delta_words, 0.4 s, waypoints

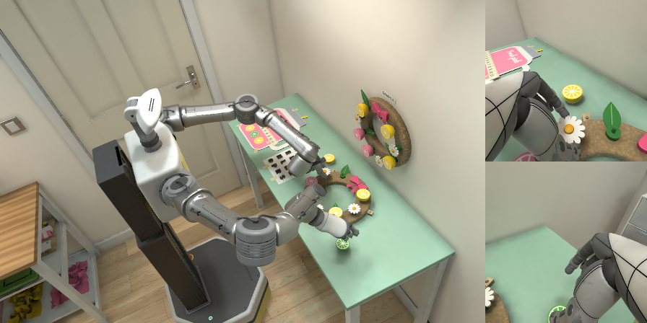R 119 1180 767, 27 90 33, 78 0 -62, 41, tips 12 11 134, 17 90 135, 7 47 80, -11 43 71. L 94 1233 1110, 47 88 2, 7 -1 -100, 27, tips 13 -19 134, 16 -77 135, 7 -48 68, -11 -47 60. Base. Camera 1301, -15 70 70, 98 21 0

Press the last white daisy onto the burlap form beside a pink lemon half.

R right 0 close 1t500500500i500500500m500500500r500501500 L left 1 down 10 tipaway 0 close 15t501485497i502514496m500500500r500501500 B500500500
